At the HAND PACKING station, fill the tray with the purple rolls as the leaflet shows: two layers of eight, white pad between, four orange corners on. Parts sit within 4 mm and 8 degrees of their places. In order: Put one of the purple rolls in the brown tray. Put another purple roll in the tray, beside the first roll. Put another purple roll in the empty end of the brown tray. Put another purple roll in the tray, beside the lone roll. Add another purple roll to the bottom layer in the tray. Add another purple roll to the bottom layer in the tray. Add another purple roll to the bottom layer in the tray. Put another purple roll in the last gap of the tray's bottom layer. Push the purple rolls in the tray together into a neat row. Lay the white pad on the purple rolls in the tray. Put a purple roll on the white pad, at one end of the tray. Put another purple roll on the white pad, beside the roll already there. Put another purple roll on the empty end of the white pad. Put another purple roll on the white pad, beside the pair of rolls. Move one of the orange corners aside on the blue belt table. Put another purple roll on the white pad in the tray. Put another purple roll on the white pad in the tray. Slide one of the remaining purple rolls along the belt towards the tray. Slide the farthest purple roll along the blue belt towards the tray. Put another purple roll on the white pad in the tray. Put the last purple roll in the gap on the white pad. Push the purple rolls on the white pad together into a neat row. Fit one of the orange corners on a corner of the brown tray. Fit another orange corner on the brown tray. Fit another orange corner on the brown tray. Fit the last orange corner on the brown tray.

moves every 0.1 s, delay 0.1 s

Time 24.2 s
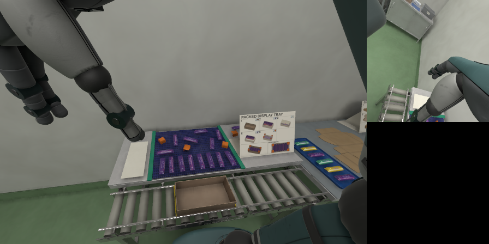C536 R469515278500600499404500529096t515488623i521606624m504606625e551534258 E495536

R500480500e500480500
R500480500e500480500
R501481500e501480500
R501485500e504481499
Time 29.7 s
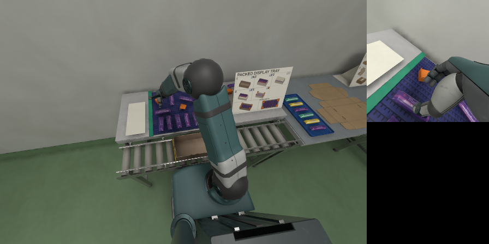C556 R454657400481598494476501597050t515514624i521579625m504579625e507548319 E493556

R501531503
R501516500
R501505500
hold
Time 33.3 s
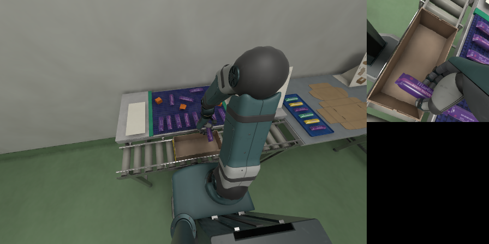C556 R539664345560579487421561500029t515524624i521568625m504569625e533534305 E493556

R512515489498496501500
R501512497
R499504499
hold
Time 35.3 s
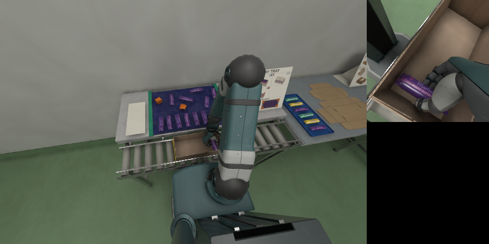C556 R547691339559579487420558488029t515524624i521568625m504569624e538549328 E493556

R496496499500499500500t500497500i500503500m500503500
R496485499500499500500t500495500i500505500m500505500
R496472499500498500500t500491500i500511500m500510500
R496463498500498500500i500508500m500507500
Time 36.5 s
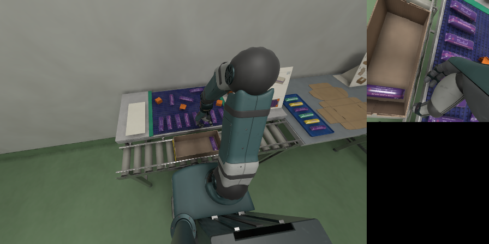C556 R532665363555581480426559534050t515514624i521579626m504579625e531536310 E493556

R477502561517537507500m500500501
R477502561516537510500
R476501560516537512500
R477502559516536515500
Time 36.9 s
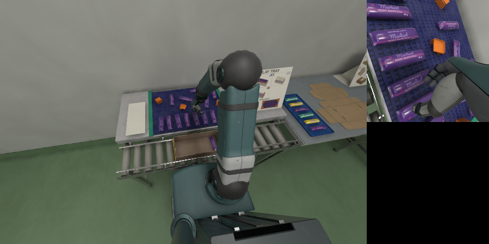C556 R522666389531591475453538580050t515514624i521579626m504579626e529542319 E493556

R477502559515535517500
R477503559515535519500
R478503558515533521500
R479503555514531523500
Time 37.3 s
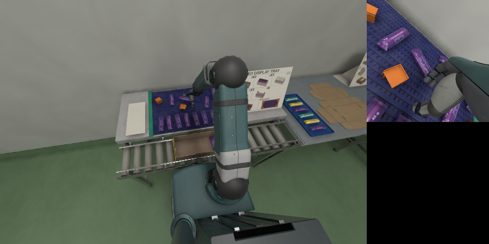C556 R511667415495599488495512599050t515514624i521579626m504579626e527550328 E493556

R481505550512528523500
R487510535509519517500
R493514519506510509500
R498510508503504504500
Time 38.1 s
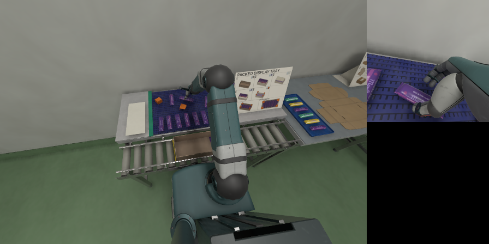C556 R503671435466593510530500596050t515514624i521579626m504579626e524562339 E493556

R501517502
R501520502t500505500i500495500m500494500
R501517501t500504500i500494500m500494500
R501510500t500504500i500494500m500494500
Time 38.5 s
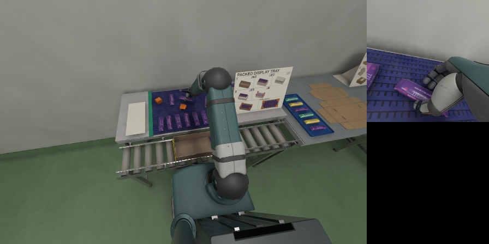C556 R503678436466593510530500596039t515519624i521574626m504573626e524566341 E493556

Rt500504500i500494500m500494500
Rt500504500i500494500m500494500
Rt499500500i500494500m500499500
Rt500503499i500498499m500498499
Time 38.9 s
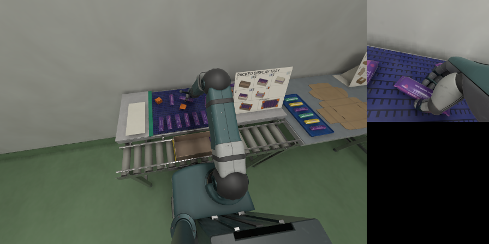C556 R503679436466593511530500596031t516521625i521568626m504567626e524568342 E493556

Rt500510498i500496498m500497498
Rt501517496i499493497m500495498
R500498500t501518496i499491498m500494498
R500488500t501514497i499492498m500495498
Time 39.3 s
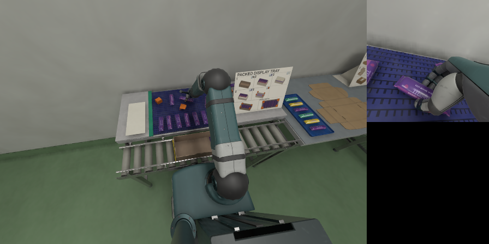C556 R503680436466593510530500596029t515523624i521567625m504567625e524568342 E493556

R500475499t501511498i500493499m500496499
R502465492499497497500
R505462484496493493500
R510473468492485486500t500512498
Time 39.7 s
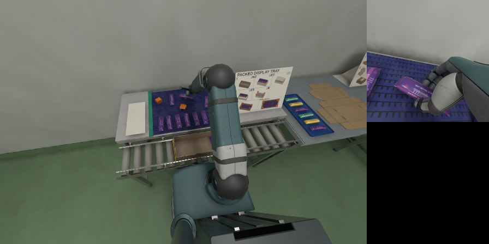C556 R504668433469595508526500596029t516523624i521567626m504567626e525561338 E493556

R515487454489477481500t501514497i500492497m501494498
R517494447487473480500t501515497i500491497
R517496445486472481500t501516496i500490497
R517496445486470483500m500494498
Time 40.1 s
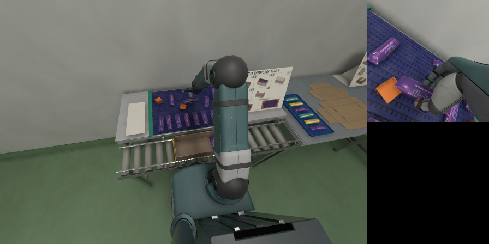C556 R511663413496599487495513599029t515523624i521567625m504567625e527549328 E493556

R518497444485469484500i499491498
R519497443484468486500
R519497444484468488500
R519497443484468490500
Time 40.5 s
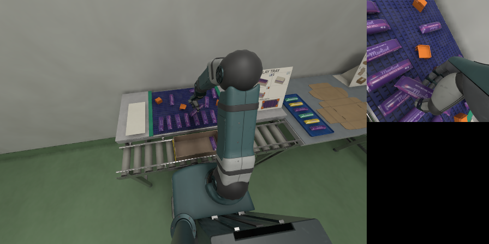C556 R520661388528592472457538582029t515523624i521567625m504567625e529541318 E493556

R519498443484468492500
R519498443484467494500
R519497443483468496500
R520497442483469498500
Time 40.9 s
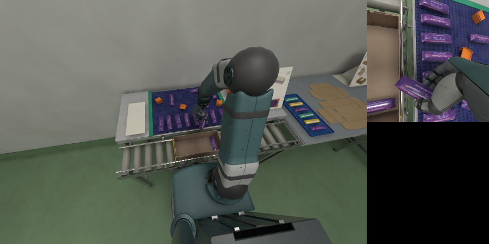C556 R529660363551581473431558543029t515523624i521567625m504567625e530536309 E493556

R520499443484470500500
R517508452486475502500
R512517465488482502500
R506523481493490501500
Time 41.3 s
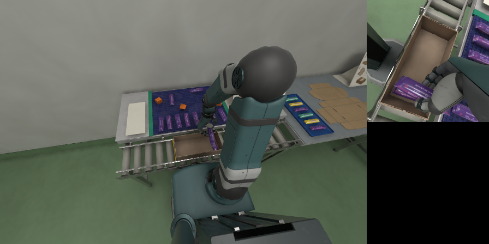C556 R537661341561577479421562500029t515523624i521567625m504567625e532533303 E493556

R501523493
R499514499t501514497
R500504500t501515496i500490497
R501500500500500500500t501513497i500492498m500495498
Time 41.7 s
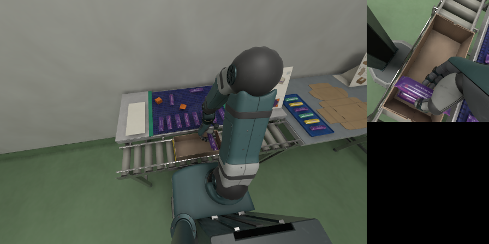C556 R538669338561576480421561493029t515523624i521567625m504567625e532536309 E493556

Rt501511498i500493498
R500501500
R498509500502500500500
R496518499503501500500m500496499
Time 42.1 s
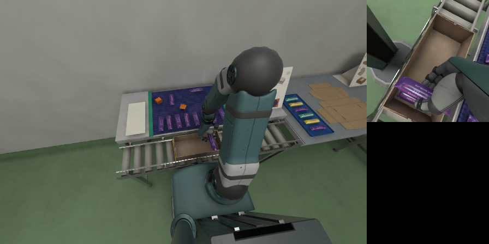C556 R538669338561577480421561493029t516522624i521567625m504567625e532536309 E493556

R497526499t501512498
R499531499501500500500t501514497i499492498m500495499
R501532500t501516497i499491498
R501531500t501516496m500494498
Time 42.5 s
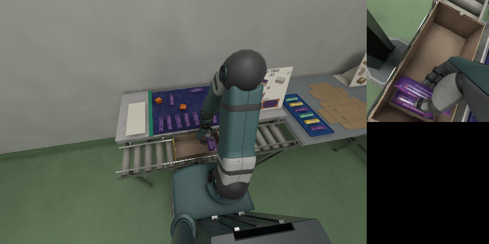C556 R537682337561577481421562495029t516523624i521567625m504567626e530541318 E493556

R501524500
R501517500i500490497
R501509499
Rt500510498i500493498m501495498
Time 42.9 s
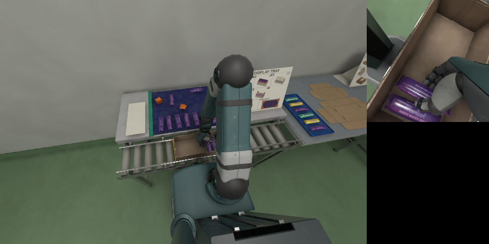C556 R537691337561577481421562495029t516523624i521567625m503567626e530549327 E493556

hold
R500500500t500511498m501496499
Rt500509498i500495499m500497499
R500499500t500503500i500498500m500499500
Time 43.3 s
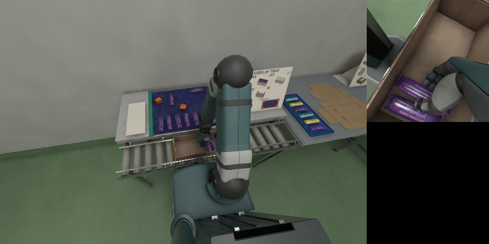C556 R537691337561577482421561495029t515522624i521567625m504567626e530549328 E493556

Rt500499500i500501500m500501500
R501499500t500497500i500503500m500503500
R502498501500501500500t500495500i500505500m500505500
R504497501500502500500t500485499i500518499m500518499
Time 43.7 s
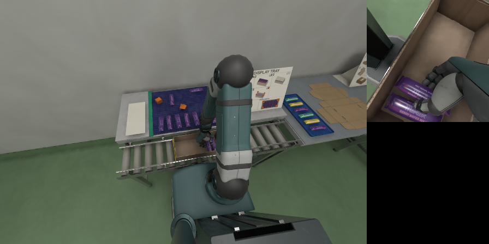C556 R537691337561577481421561495034t515520624i521569625m504569626e530549327 E493556

R506497502500503500500t500489500i500515500m500515500
R507497502500503500500t500493500i500510500
R505496502500502500500m500507500
R501487501m499505500
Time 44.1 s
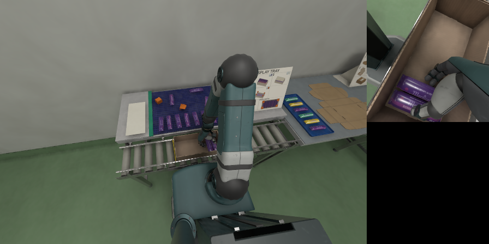C556 R540689338560577479421561499060t515509624i521584625m505583625e532548327 E493556

R498474500m499502500
R497463498m500499500
R495458499501499500500
R486460503503497500500
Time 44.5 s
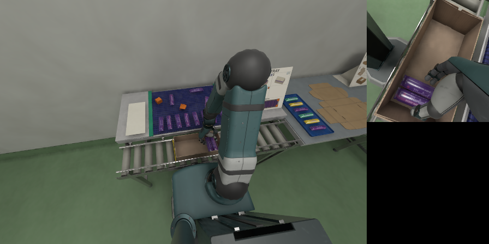C556 R539677338560577480421561499061t515509624i521584625m504586625e533541318 E493556

R475466507507496500500
R460481514512497501500
R448495518516497503500
R443502521517498505500
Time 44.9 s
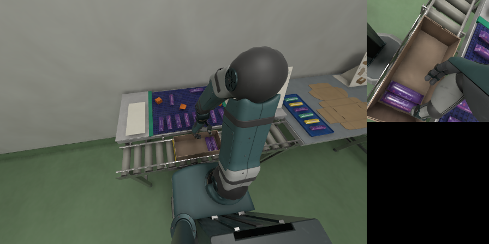C556 R526665343561579494421561504061t515509624i521584625m504585625e529533302 E493556

R442502521517499507500
R441502520517501509500
R440502520516502512500
R440502520515503513500
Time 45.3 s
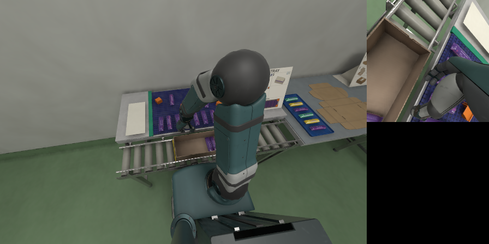C556 R501666353551585514415549517061t515509624i521584625m504585625e521533300 E493556

R439502520514504515500
R439503520513505517500
R440503519512506518500
R443503519510505518500
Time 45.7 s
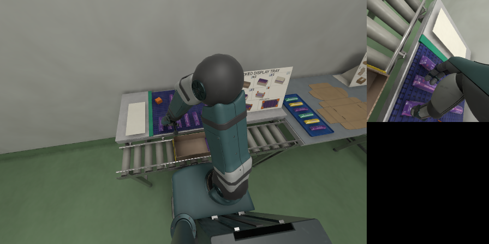C556 R475667363534590529408525531061t515509624i521584625m504585625e512536303 E493556

R448503518509505517500
R463508512506503513500
R480513505503502507500
R491510501
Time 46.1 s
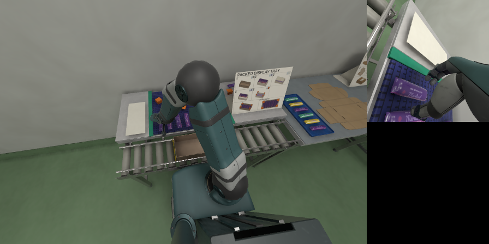C556 R456670370517591537408502538061t515509624i521584625m504585625e504542308 E493556

R497504500501500502500
hold
hold
R501509501500500500500
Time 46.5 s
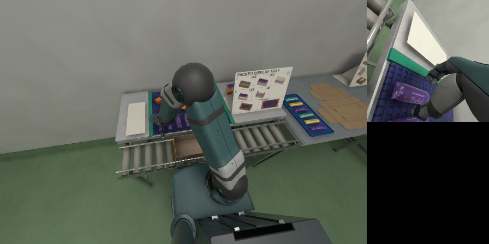C556 R455672370515591538408500538061t515509624i521584625m504585625e501544310 E493556

R501518501
R497520500500499500500
R492516498500498500500
R486509495500497500500
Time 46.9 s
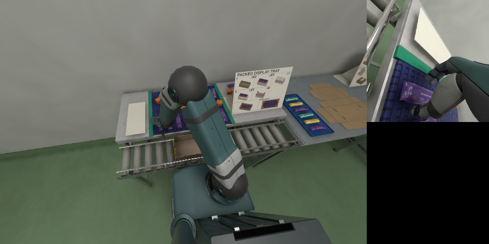C556 R454678370515591538407500538061t515509624i521584625m504585625e498548314 E493556

R481503494500496500500
R479500496500496500500
R483500498500497500500
R494500503500500501500
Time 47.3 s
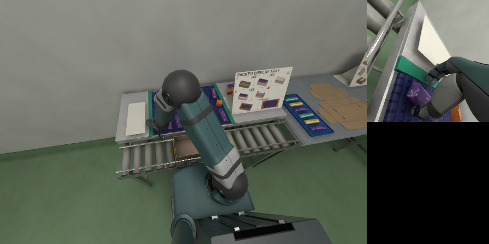C556 R446680369514591538405500533061t515509624i521584625m504585625e494551314 E493556

R506500508500502501500
R511499510500503500500
R510499509500503500500
R506500506
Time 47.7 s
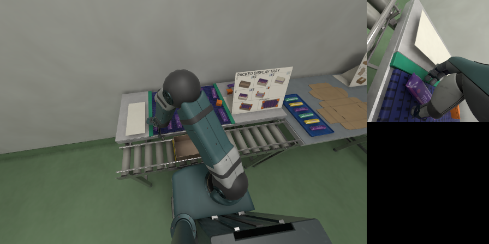C556 R448680372514591538406500535061t515509624i521584625m504585625e494551315 E493556

hold
hold
hold
R501500501503497499500t500505500i500495500m500495500
R501500502506495498500
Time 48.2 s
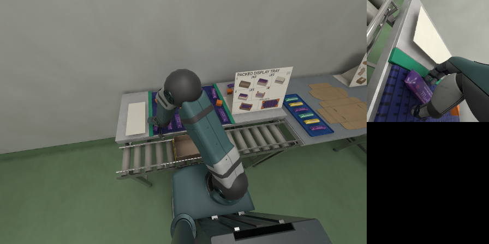C556 R449680373515591538407500536061t515509624i521584625m504585625e495552316 E493556

R501500502506494498500i500495500m500495500
R501500501506495498500t500504500i500495500m500495500
R501501500504497499500t500504500i500495500m500495500
Rt500504500i500495500m500495500
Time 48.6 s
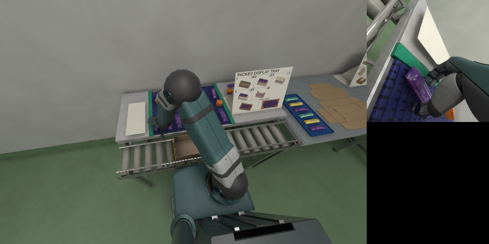C556 R450680374514587547404500529050t515514624i521578625m504579625e495552316 E493556

Rt500504500i500495500m500495500
Rt500504500i500495500m500495500
Rt500504500i500495500m500495500
Rt500504500i500494500m500495500
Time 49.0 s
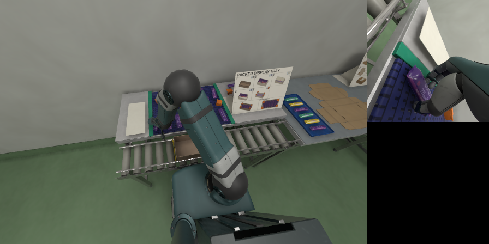C556 R450680374514587548404500528039t515518625i521572626m504572625e495552316 E493556

Rt500505500i500494500m500495500
Rt500505500i500494500m500495500
Rt499500500i500499500m500498500
Rt500506498i500495498m500499499
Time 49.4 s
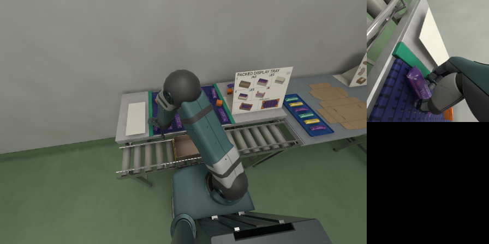C556 R450680374514587548404499528031t515521625i521567626m504567626e495552316 E493556

Rt501513497i500492497m500497498
R500498500t501518496i500490497m500496498
R500488500t501514497i500492498
R501475500499500500500t501511498i499493498m500497499
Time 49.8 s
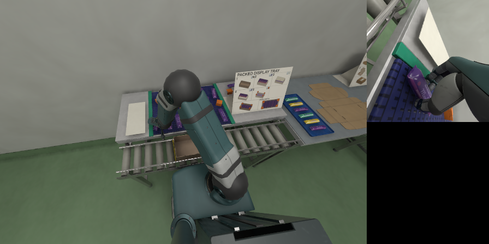C556 R450679374514587548404500528029t515523624i522566625m504567625e495552316 E493556

R504465497495504501500
R508462494489510503500
R516472488480520505500t501512497i500492498
R522486483473529506500t501513497i500491498
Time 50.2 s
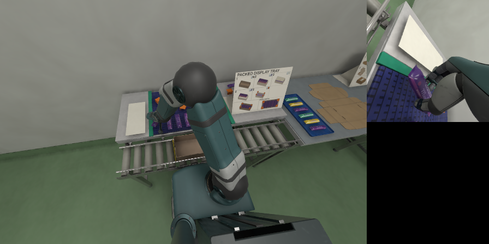C556 R452665372515592536408500539029t515523624i521567625m504567625e502543309 E493556

R524494482471535505500t501515497i500490498m500496499
R525496482472537504500t501516497
R526496481474539503500i499489497
R526497480475540501500
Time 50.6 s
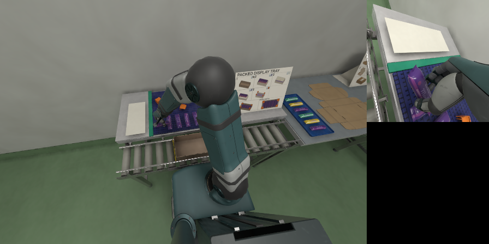C556 R462662361513598487438518576029t515523624i522567626m504567625e509538304 E493556

R526497480476541499500
R527498480478541497500
R528498479480541495500
R528498478481542493500
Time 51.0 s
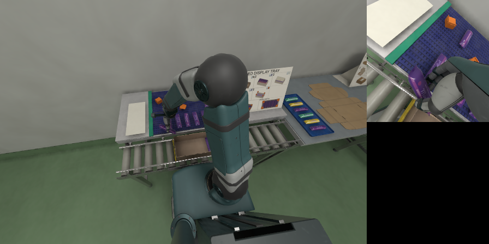C556 R473661350495588452492547588028t515523624i521567626m504567625e513535302 E493556

R527498477482543491500
R527498476484543489500
R527498475485542487500
R525500475486540485500
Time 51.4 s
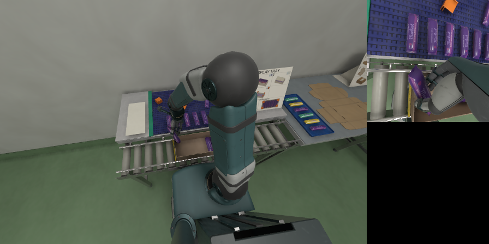C556 R484659340470576443549564559028t515523624i521567626m504567625e517534300 E493556

R520509478489534485500
R515519482492525487500
R507523490495513492500t502512497i500490497
R501522497498504497500t502511498i500491498m500497499
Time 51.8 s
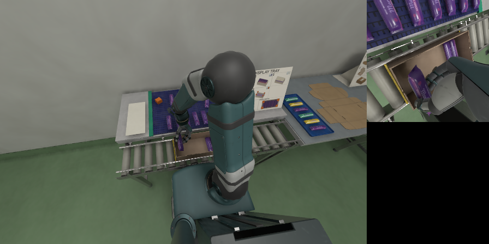C556 R492664332460575448579557521028t515523624i521567626m504567625e517535303 E493556

R499513499t502510498i500492498
R499504499
Rt501511498i499492498
hold
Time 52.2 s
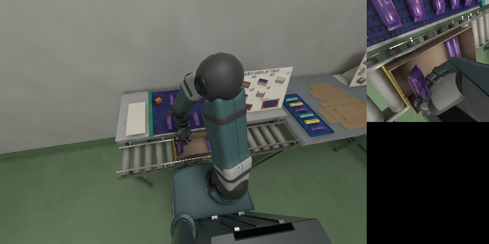C556 R491669331460575448580556519029t516523624i522567626m504567625e514538307 E493556

R500502500
R500510499501501500500
R500519498501502499500
R499526499
